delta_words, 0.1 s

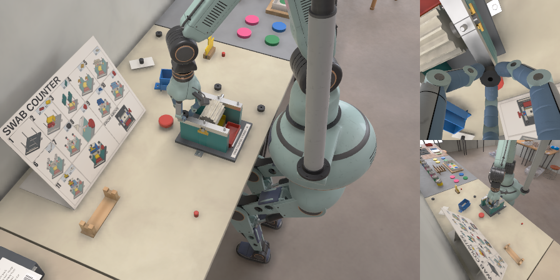R -57 891 845, 0 100 0, -98 0 -22, 18, tips 0 -16 146, 15 7 146, -15 11 146. Base. Camera 1013, 2 77 64, 100 -2 0

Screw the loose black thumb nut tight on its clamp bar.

R left 1 up 1 away 2 cw 18 close 15t500525485i468487477m527478478 B500500500
